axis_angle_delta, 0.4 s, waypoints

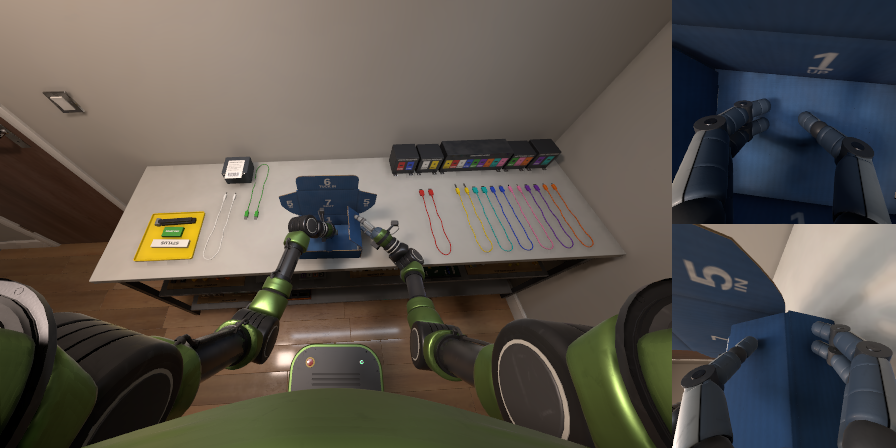R 608 -101 891, 75 59 -29, 2 -46 -89, 60, tips 0 -38 146, 12 38 146, -12 38 147. L 598 56 822, 41 9 -91, 4 -100 -8, 31, tips 0 25 145, 12 -23 147, -12 -23 146. Base. Head 0 58. Camera 97 -1 1696, 53 0 -85, 0 -100 0

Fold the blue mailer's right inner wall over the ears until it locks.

right position: 0.1 0.6 -0.7; rotation: -1.00 0.00 0.01 7.6; gripper: 6.5; thumb: 0.0 -0.4 0.0; index: 0.0 0.2 0.0; middle: 0.0 0.2 0.0
left position: -0.2 0.0 -1.4; rotation: -0.89 0.40 -0.21 0.9; gripper: 3.2; thumb: 0.0 0.2 0.1; index: 0.0 0.0 0.0; middle: 0.0 0.2 0.2
base: 0.0 0.0 0.0
head: 0.1 -0.1
